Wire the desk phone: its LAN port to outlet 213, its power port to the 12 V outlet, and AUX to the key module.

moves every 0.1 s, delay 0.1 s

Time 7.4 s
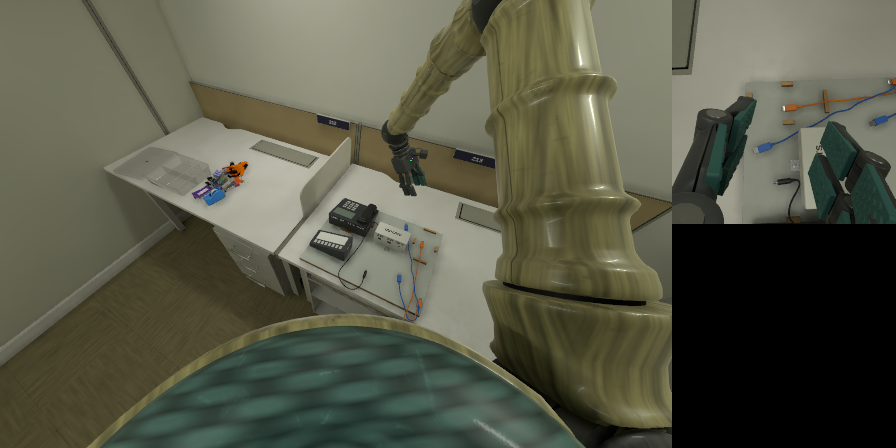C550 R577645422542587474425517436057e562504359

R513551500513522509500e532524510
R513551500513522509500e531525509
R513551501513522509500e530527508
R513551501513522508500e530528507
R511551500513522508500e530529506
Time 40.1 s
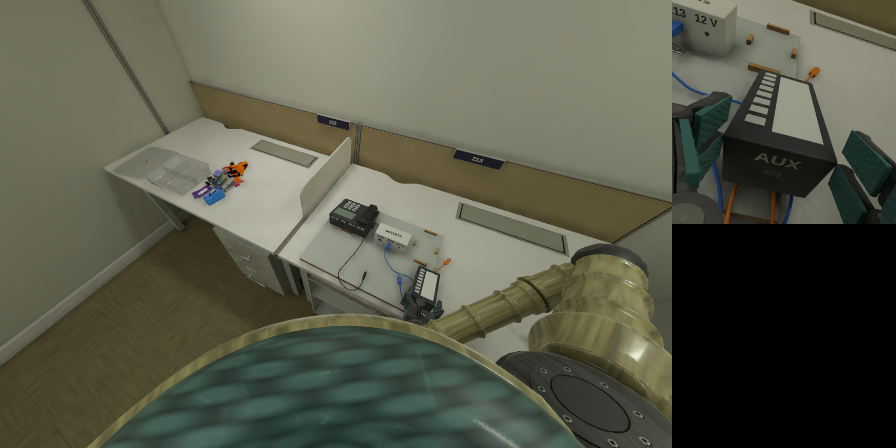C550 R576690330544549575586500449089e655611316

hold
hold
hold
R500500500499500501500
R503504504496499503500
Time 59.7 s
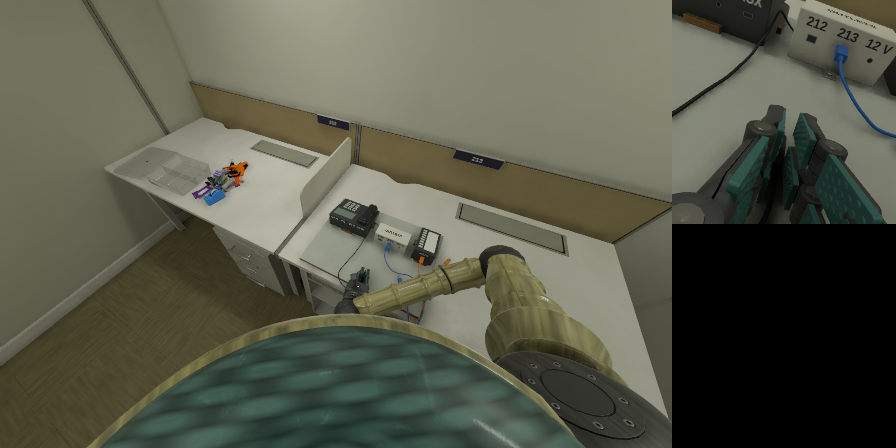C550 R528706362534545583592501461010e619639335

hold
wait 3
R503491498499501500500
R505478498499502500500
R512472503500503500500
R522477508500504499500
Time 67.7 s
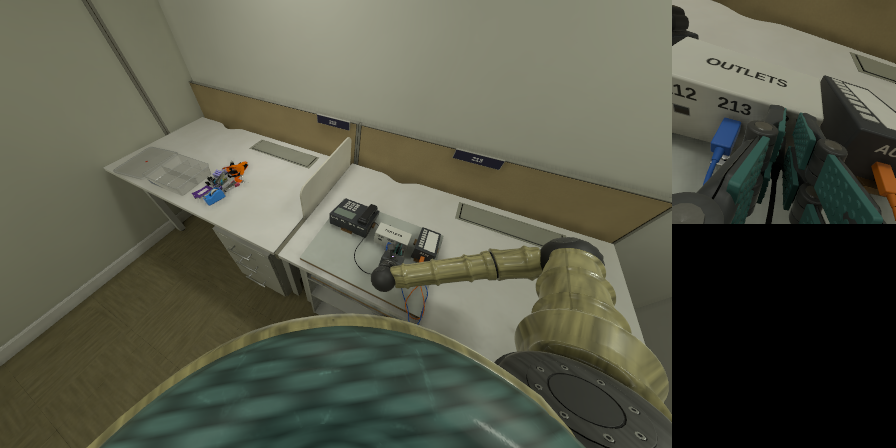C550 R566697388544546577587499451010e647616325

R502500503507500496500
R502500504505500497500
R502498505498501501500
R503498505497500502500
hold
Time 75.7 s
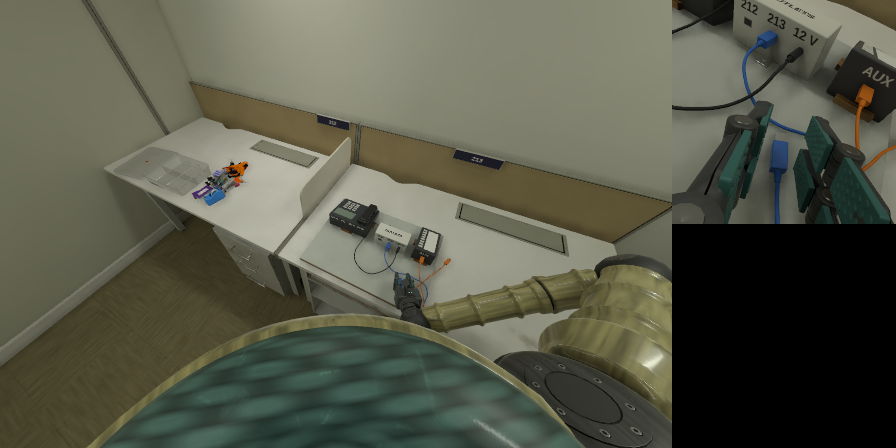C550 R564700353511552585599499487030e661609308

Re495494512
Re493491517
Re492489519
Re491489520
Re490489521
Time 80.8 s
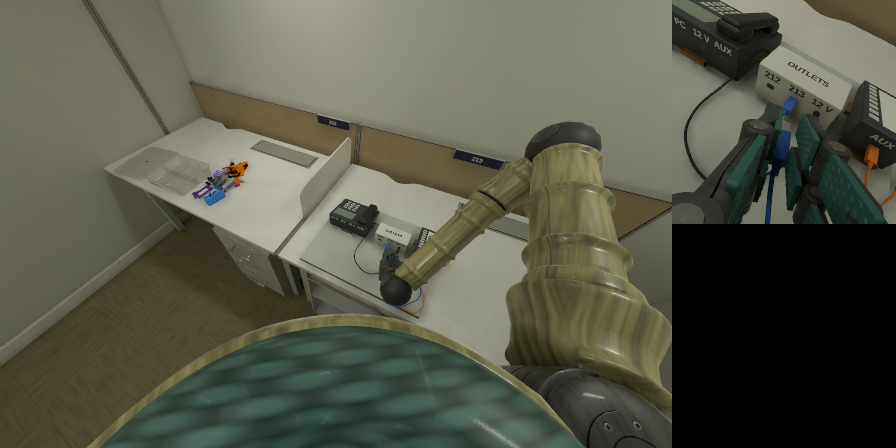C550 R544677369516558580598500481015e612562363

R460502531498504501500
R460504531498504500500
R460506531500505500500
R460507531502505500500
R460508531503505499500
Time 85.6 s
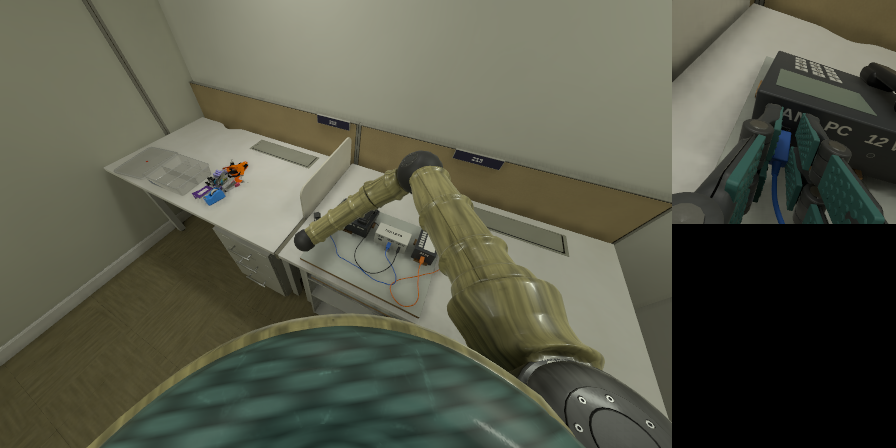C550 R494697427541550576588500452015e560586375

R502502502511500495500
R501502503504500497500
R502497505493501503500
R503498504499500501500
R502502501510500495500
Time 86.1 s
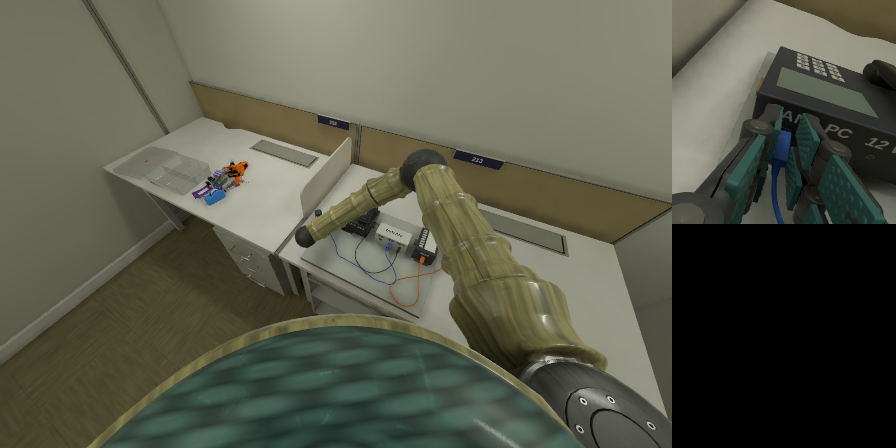C550 R494697428541553575588500452015e559587376

R501501503504500498500e492502500
R501497505494501503500
R502497503497500502500
R502501501506500497500
R501501501504500497500
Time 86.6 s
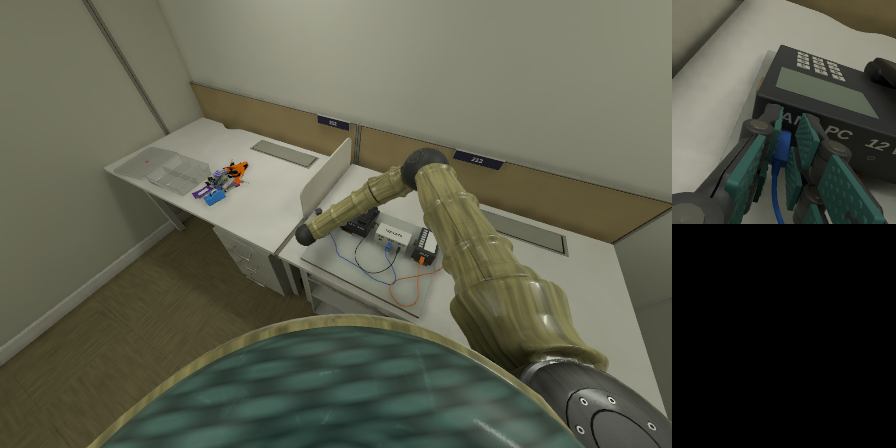C550 R493698428540550576588501453015e556588376

R501498503498501501500
hold
R502498502499500501500
R501499502
R500499502501500499500
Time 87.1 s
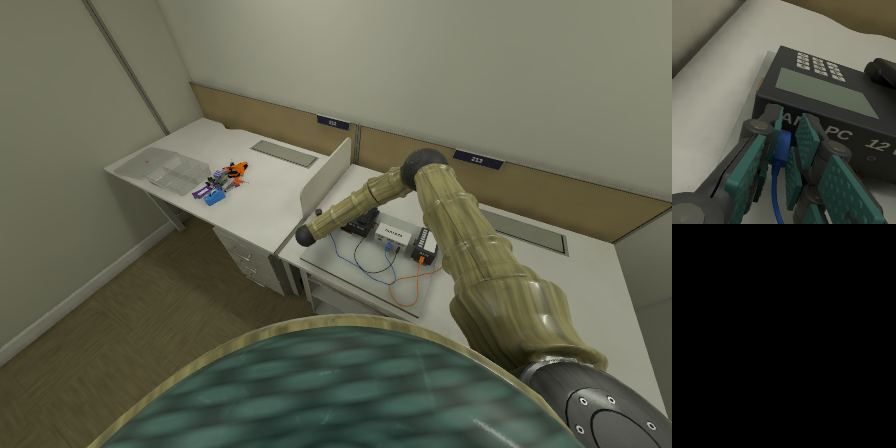C550 R493697428540552575588500453015e558587375

hold
hold
R500499500
R500499499
R499499498
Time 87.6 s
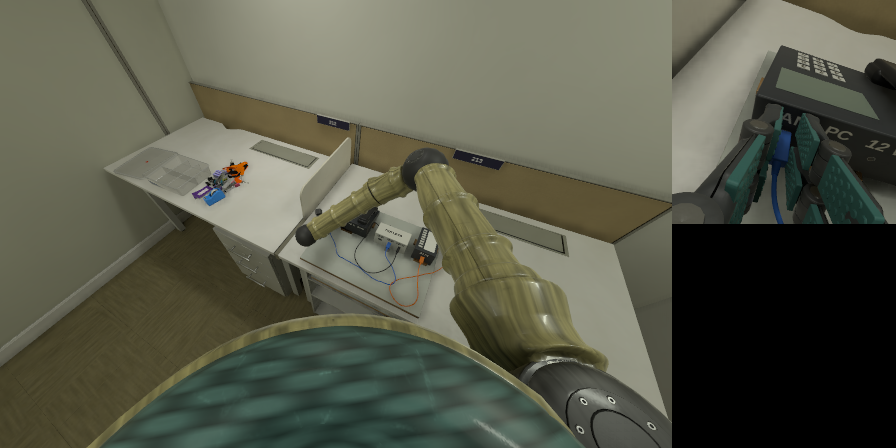C550 R494697428541551576588500453015e558587375

hold
hold
R499499499500500500513
hold
hold
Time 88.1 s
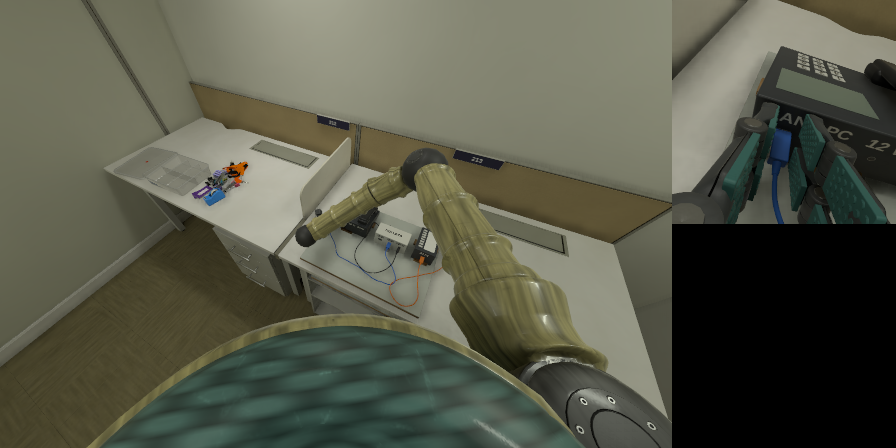C550 R493697427541551576588500453028e558587376

hold
hold
hold
R500500500500501500472
hold
hold
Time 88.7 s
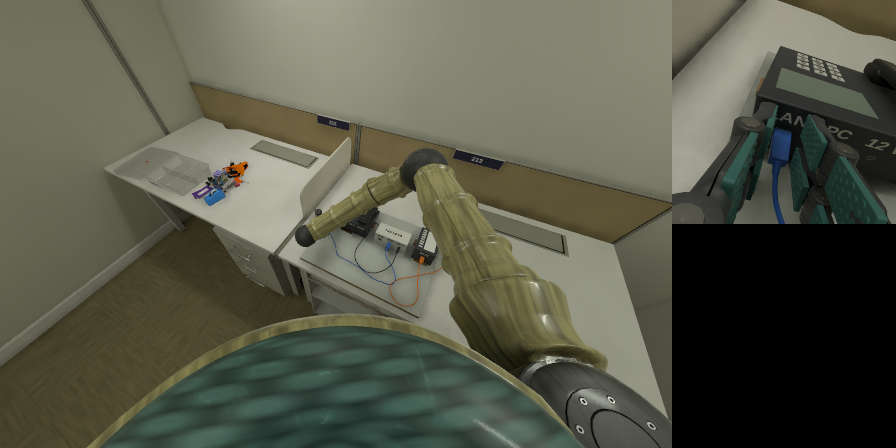C550 R493697427541551576588500452015e558587375

hold
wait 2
R501499500501500499500
R501499501503500498500
R501501501507500496500
R500501501509500495500
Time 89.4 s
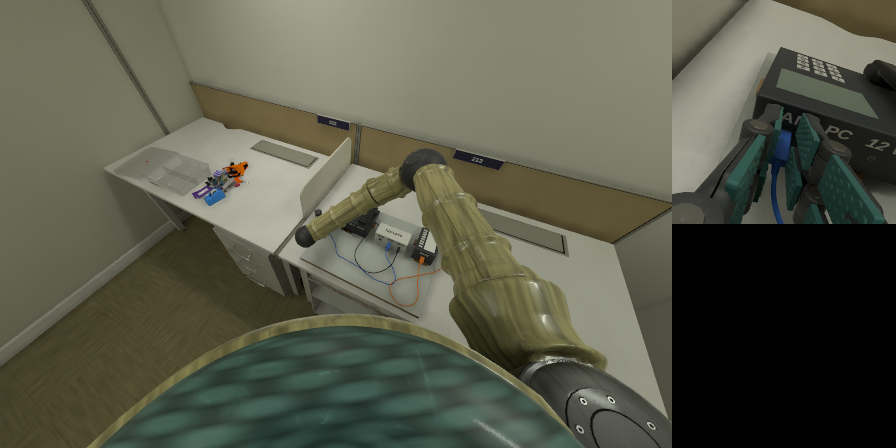C550 R493698427542548577588500452015e556588375

R501498503501501499500
R502496505492501504500
R502498503497500502500
R502501501506500497500
R501501502504500497500
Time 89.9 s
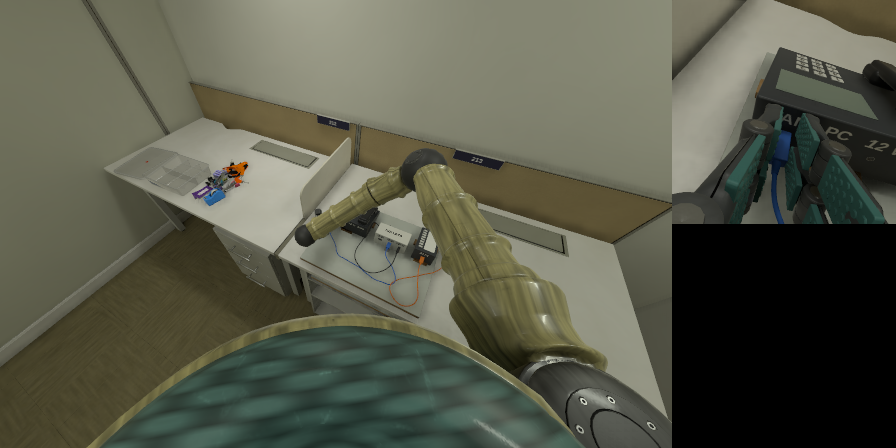C550 R493697428542548577588500452015e555588375

R501498503497500501500
R502498503496500503500
hold
hold
hold
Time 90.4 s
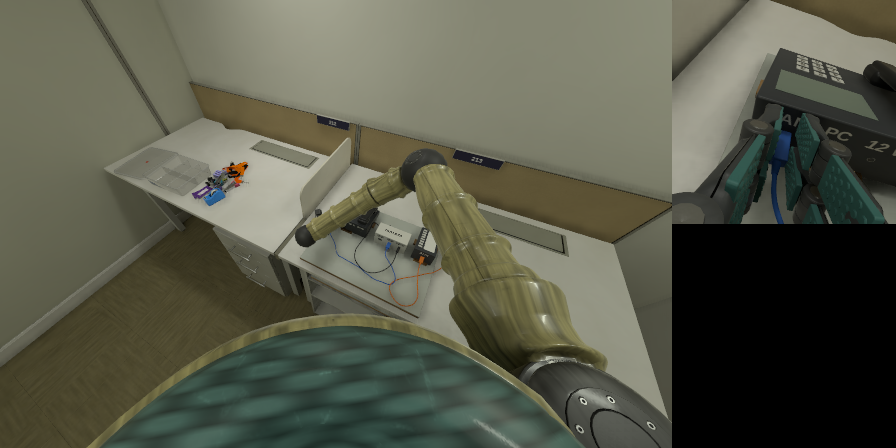C550 R493697428541550576588500452015e557587376

R500499501
R500499499
R500499498
R499499498
hold
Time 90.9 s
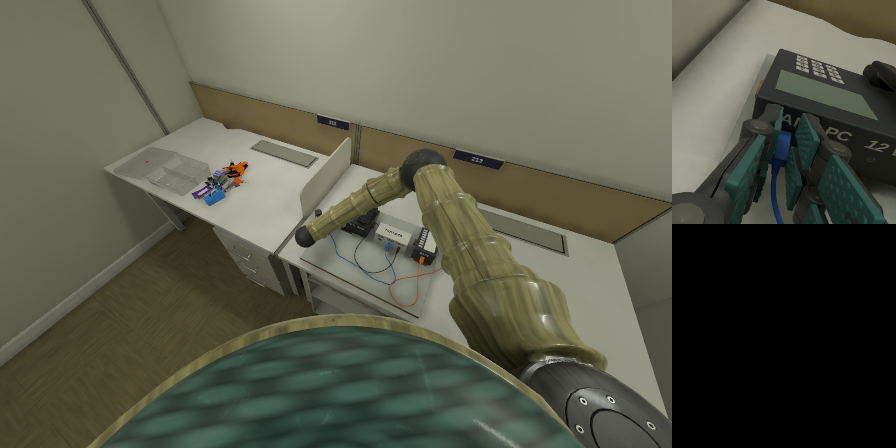C550 R494697427541549577588500452015e557587375

R499499499500500500513
hold
hold
R500500500
hold
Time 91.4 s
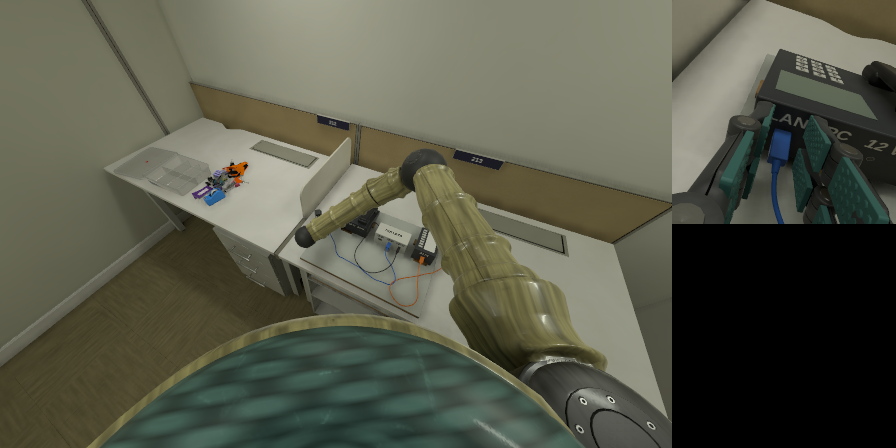C550 R493697427541549577588500452028e557587375

hold
hold
R498490497497490498500
R497480494494479497500
R499475494493474497500e524455502
R502477494493473496500
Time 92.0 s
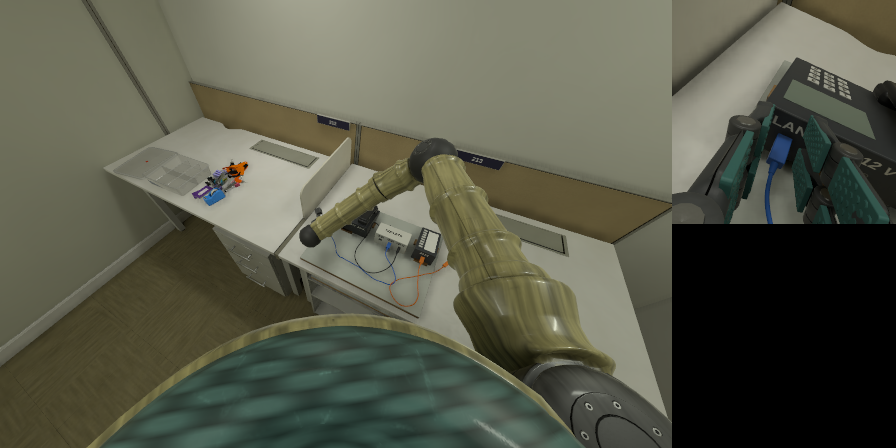C550 R493690426523553581597494476028e564575376

R505480496492473496500
R509482498492473496500
R514484500492473497500
R518486500491473497500
R521488502491472496500
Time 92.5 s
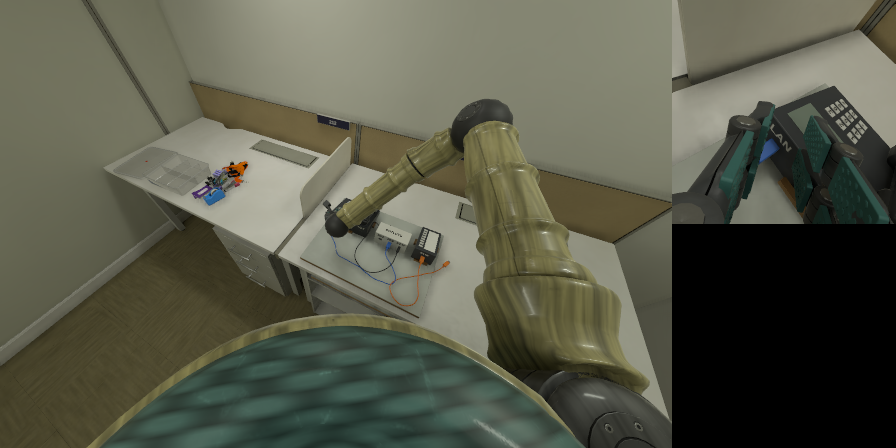C550 R498681424487564576595487528028e584553372

R523489503492472496500e537465484
R525490503492472497500e534467483
R526490503492472497500
R527491503492472496500
R526492503491472496500
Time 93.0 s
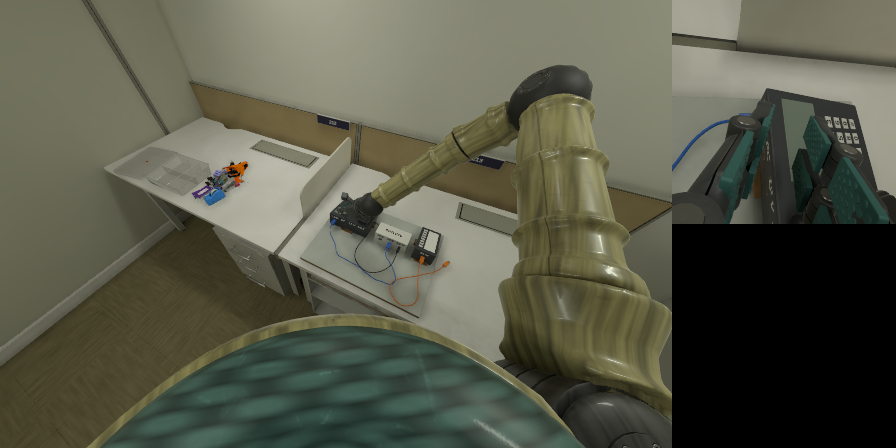C550 R513675426456576548563488577028e600537364

R525493503491473496500
R526493503492473496500
R527495503492472496500
R527496503492472496500
R528498503496473493500e500500500
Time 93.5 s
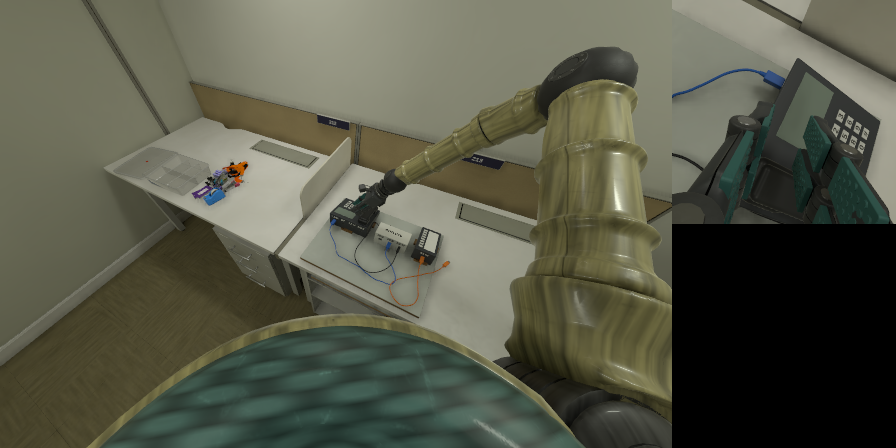C550 R525673427447584514521497598028e606533360

R529499504501474490500
R529500504504474489500
R528502504505474488500
R530504505505474488500
R529505505506474488500
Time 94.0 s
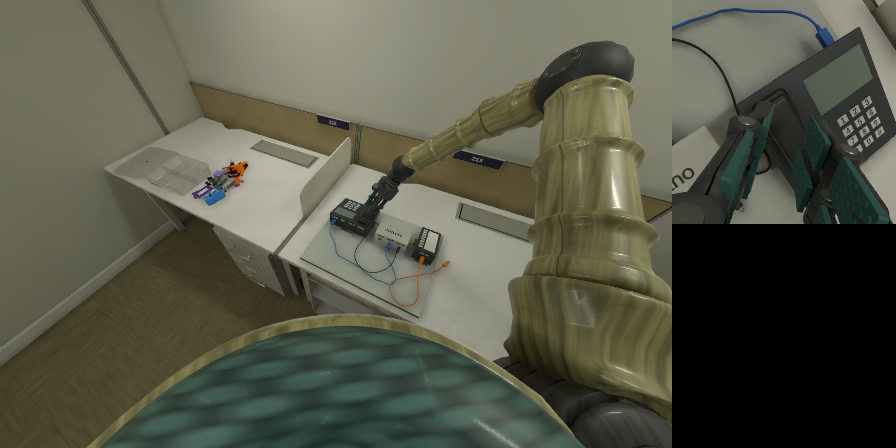C550 R542673429463593497471492595028e602530361

R530506505506474487500
R530506505506475487500e487496504
R529506505506475488500
R528508504506474488500
R526510504506474488500
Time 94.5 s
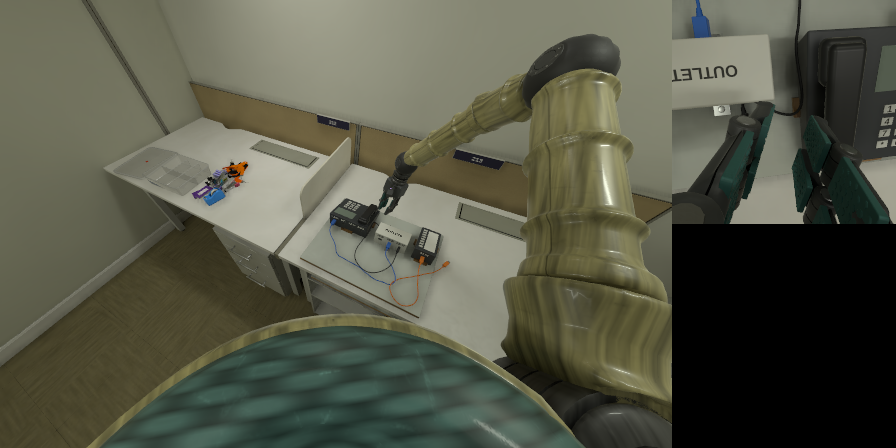C550 R560678431489599497425494566028e596529363

R522513503506476488500
R516518501504481491500
R510524499502487495500
R505529497501492498500e499521507
R501531496501495500500e499523507
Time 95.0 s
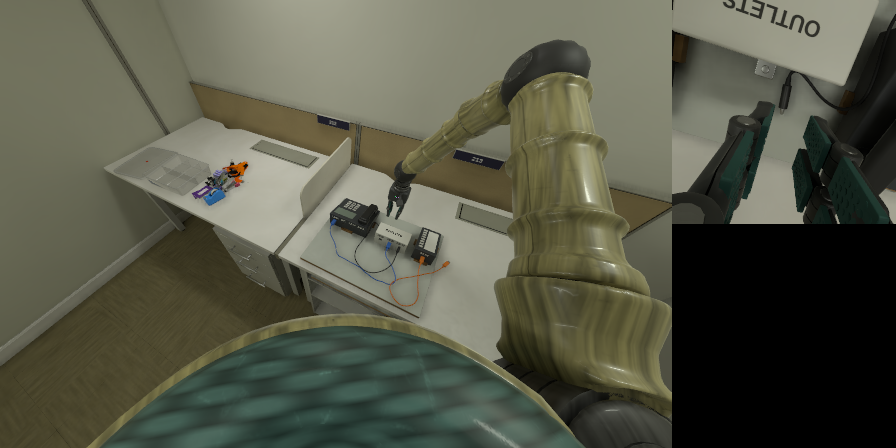C550 R566689431500600500410500544028e591534366

R499527495501496500500e497519506
R497520496500497500500
R497511498500498500500
hold
R500500499
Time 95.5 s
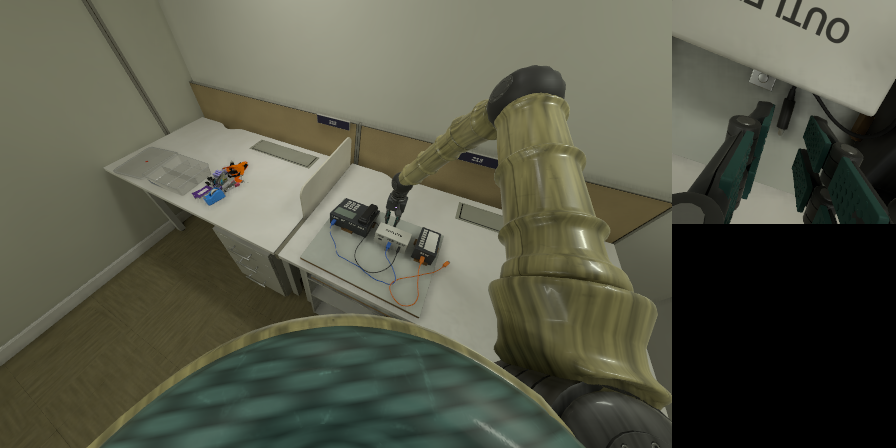C550 R565698430500600500408500540028e590541368

hold
hold
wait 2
R499499499
hold
hold
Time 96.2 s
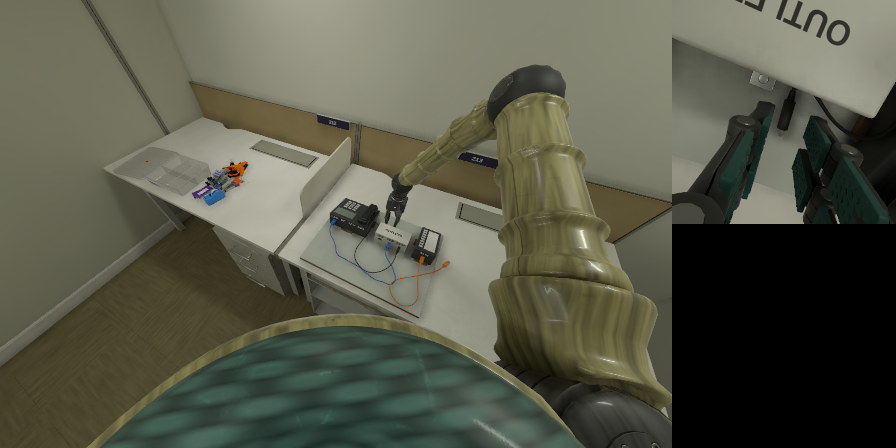C550 R565698430500600500408500540028e589540368

hold
R500509500500499500494
R500518500
R499520500500499500500
R499516501
R499513500500499500500
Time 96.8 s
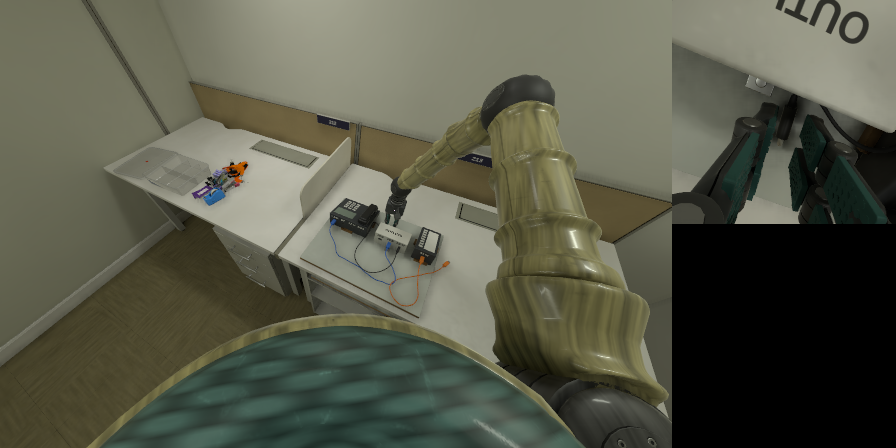C550 R565705430500600500408500538022e588547370

R499510500
R500506500
hold
R500502500501500500478
hold
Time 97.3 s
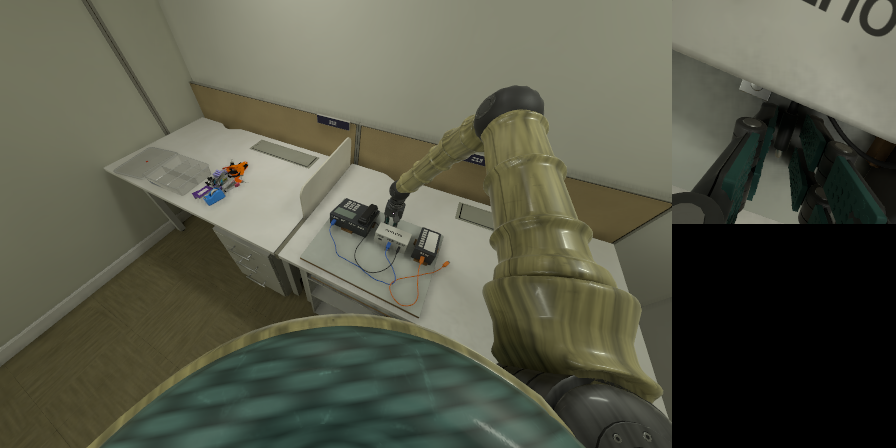C550 R565709430500600500407500538021e588550371

hold
hold
hold
hold
R503499504500507500500
R506498508500514500500
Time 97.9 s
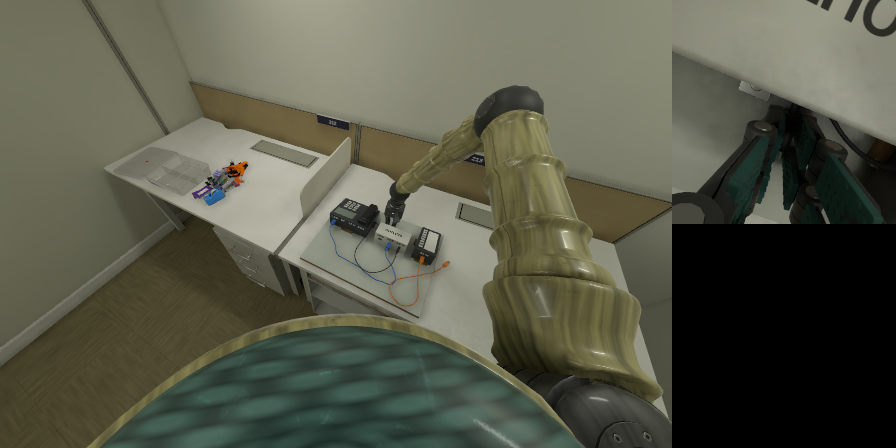C550 R565709430500600500408500539011e588550371

R506498509500517500500
R506499509500517499500
R506499509500517499500e497503501
R507500509501517500500
R507501509501516500500
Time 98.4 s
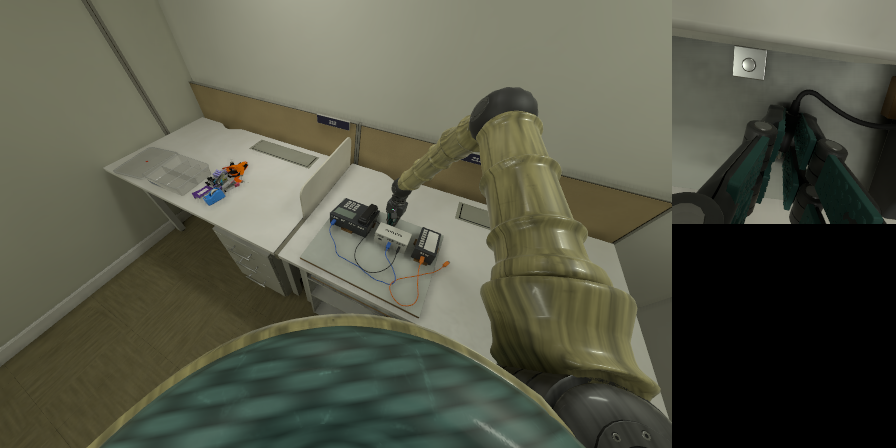C550 R570708436500600500427500568011e587551371

R506501508500515500511
R503500505500510500500
hold
hold
hold
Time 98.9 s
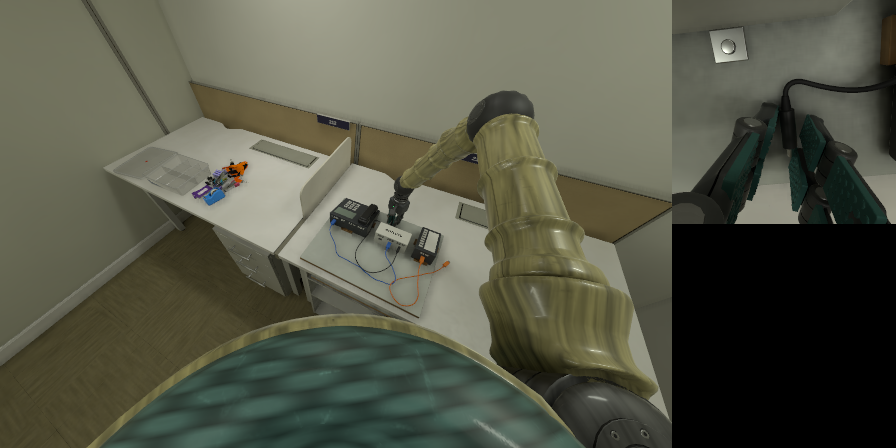C550 R571709438500600500438500578022e585552372

hold
R500500500
hold
hold
hold
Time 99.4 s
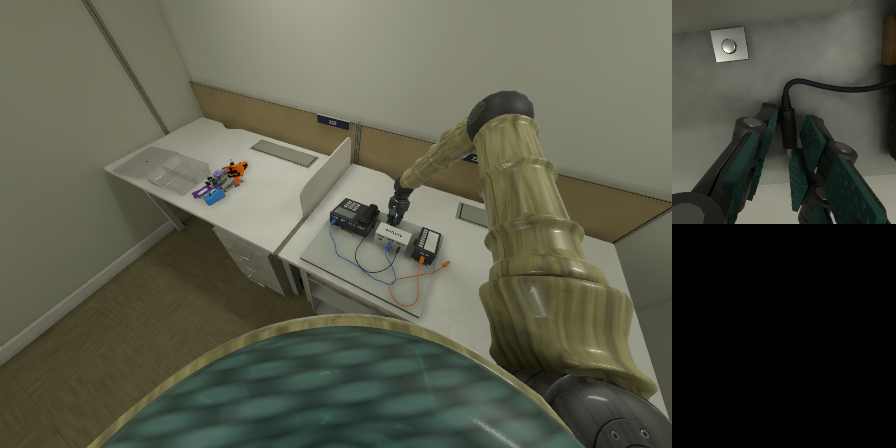C550 R571709438500600500438500578022e585552372

R499494499499493501503
R498489497497486502500
R495490494497482503500
R492495490497481503500
R490497489497483502500
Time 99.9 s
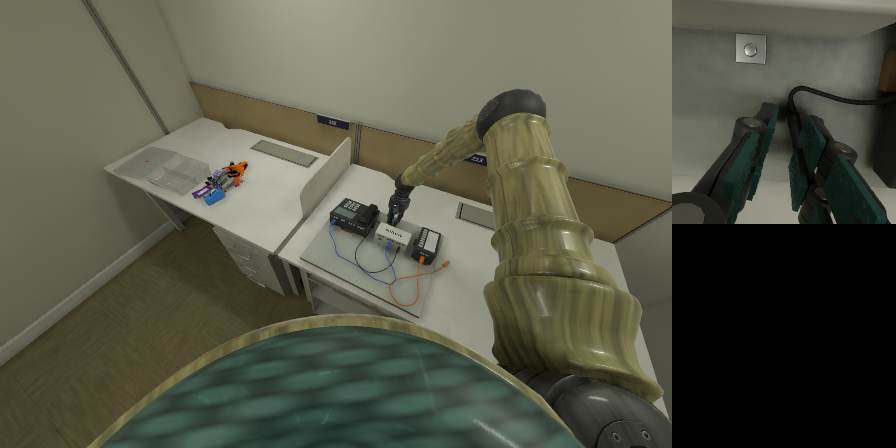C550 R569705435497600495418500558025e591551370

R491497491497486502500e510502497
R494498494498491502500
hold
hold
R499500500
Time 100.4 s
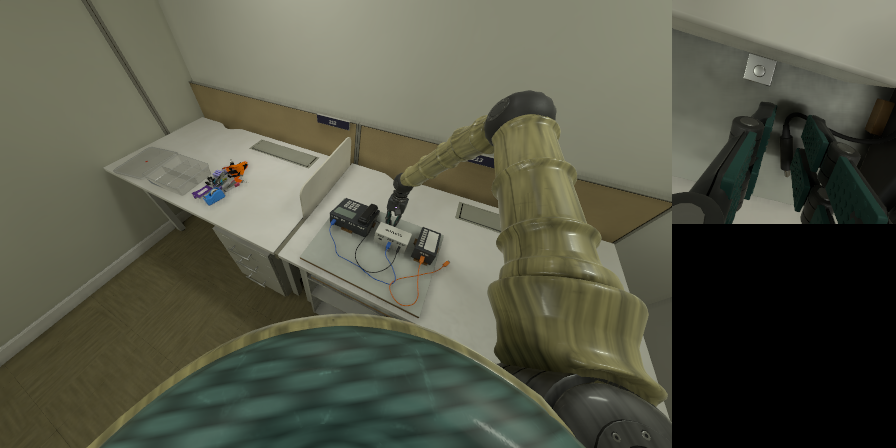C550 R567704433495600493412500548025e594551369

hold
hold
R499500500500488500500
R498501500500477500500
R498503500500478499500
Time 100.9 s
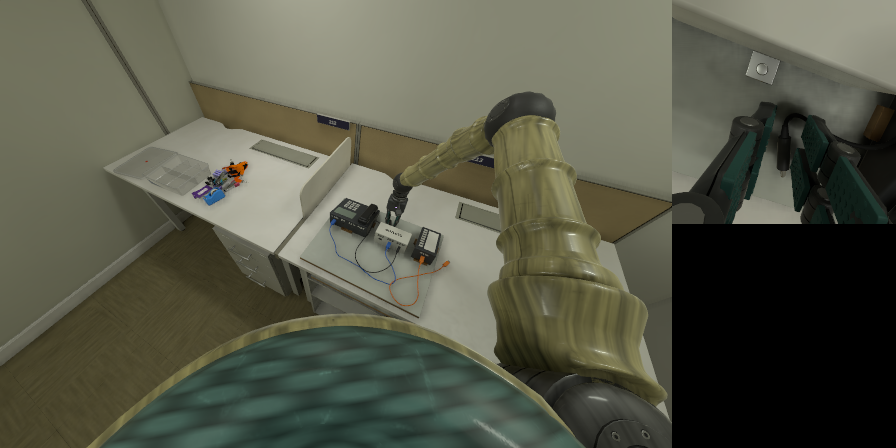C550 R567705433497600492406500533025e594552369

R498505501500485500500
R499508501500493500500
R500509500
R500506499
R500503499500500500475
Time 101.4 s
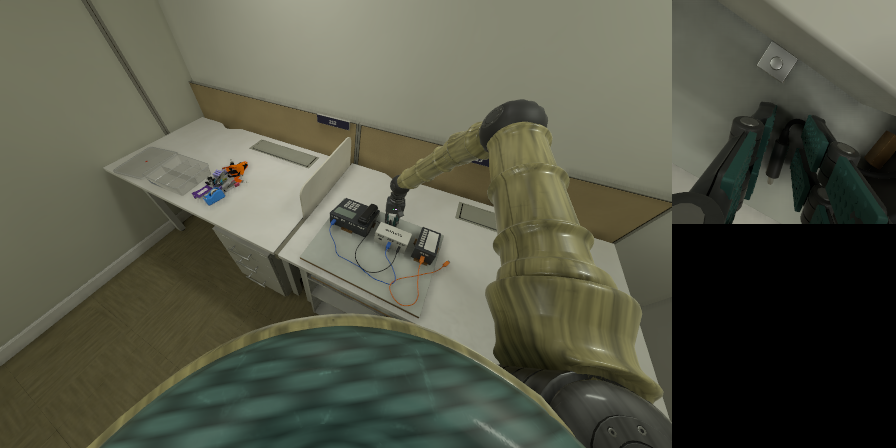C550 R566708433498600492402500520025e594556370

hold
hold
hold
hold
hold
R498491498
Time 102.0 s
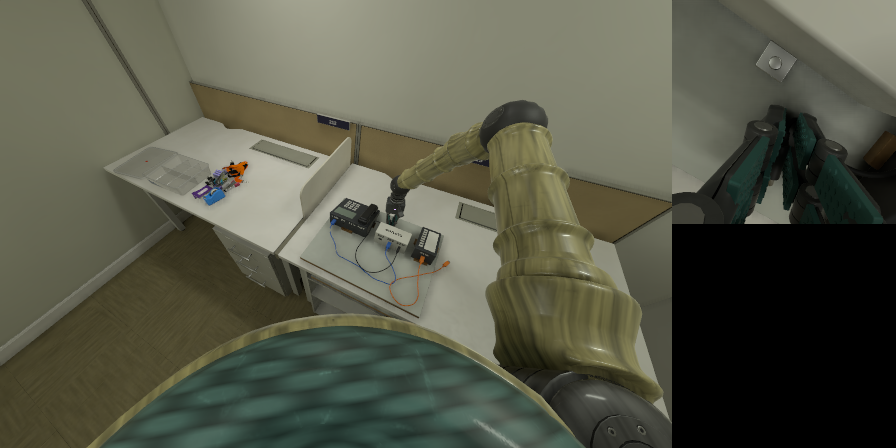C550 R566708434498600492402500519010e594556370

R496479496500502499500e502480497
R492465495500503500500
R489456494500503500500
R487452493499504500500
R484453492499504500500
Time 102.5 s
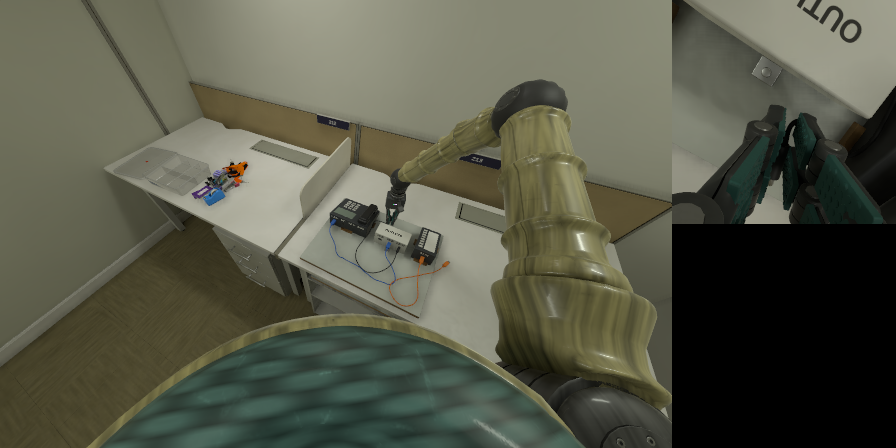C550 R563693431498600493403500523010e594539367

R478456491499504500500e494463491
R470461489499504500500e489467493
R464470483499504500500e483471495
R461481478500504500500e477475497
R462494471500504500500e474481499
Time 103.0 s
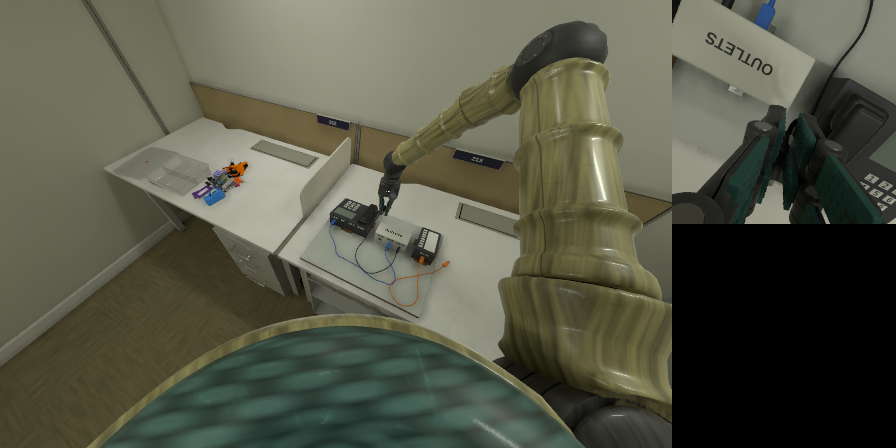C550 R548673424498600492405500531010e586521363

R464503466500503500500e472486501
R464509466500503500500e470491503
R462510468499504500500e466494504
R458511475499504500500e462498505
R454511482500504500500
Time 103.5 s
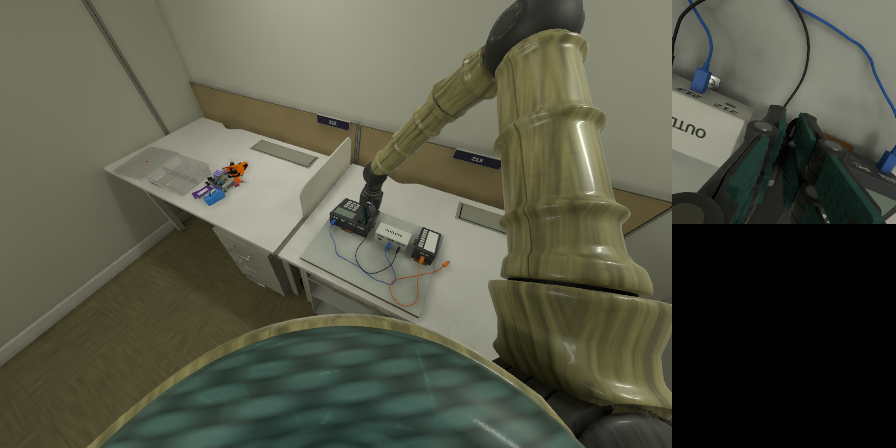C550 R527676406498600492407501537010e567516365

R452511491500504500500
R453512499500504501500
R462517507500504501500
R473521513500503501500e481525509
R486523517501503500500e492528510
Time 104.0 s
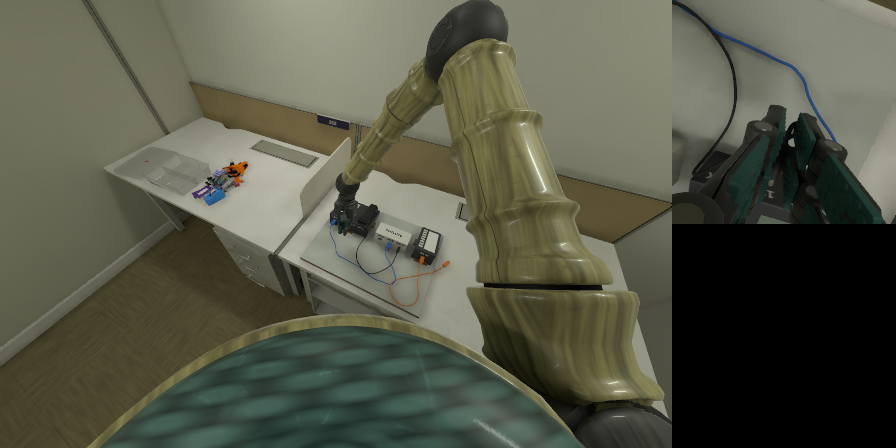C550 R504684405497600492410501544010e549524369

R497523518501503500500e498526509
R503520516
R505515512501502501500
R503508507
hold
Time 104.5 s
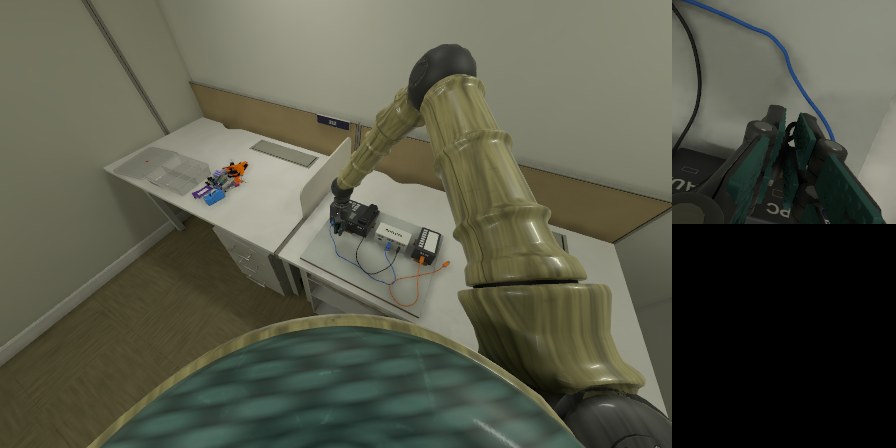C550 R503695413496600493412500548010e549535372

R500499500
hold
hold
hold
hold
R500500500
